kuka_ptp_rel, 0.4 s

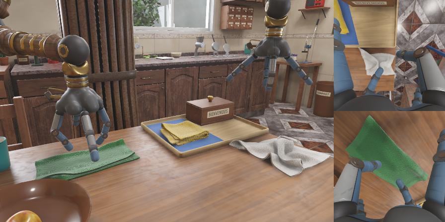R joints 89 29 -123 103 24 -86 -55, 461 -210 73, 0 -1 -100, -1 100 -1, 68, tips 0 -44 179, 146 0 157, 0 44 179, -146 0 157. L joints 71 77 -121 96 72 -61 -12, 575 478 212, 0 -1 -100, -71 71 0, 61, tips 0 41 179, 146 0 158, 0 -40 179, -146 0 157. Torso joints 608. Base. Camera 1167 -307 389, -83 47 -30, 49 87 0

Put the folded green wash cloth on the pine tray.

R: PTP_REL {A1 0.16, A2 0.18, A3 -0.60, A4 -0.67, A5 0.15, A6 1.11, A7 -0.17}
L: GRIP(61.6)
